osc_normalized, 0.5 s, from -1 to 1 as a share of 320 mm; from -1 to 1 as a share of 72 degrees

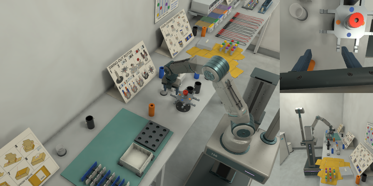R -37 -477 978, -20 -2 -98, -12 99 0, 70. Base. Camera 1043 35 2083, -59 -42 -69, -57 82 -1

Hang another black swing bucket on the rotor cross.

[0.397, -0.243, -0.026, -0.089, 0.156, 0.549, -0.27, 0.000, 0.000, 0.000]
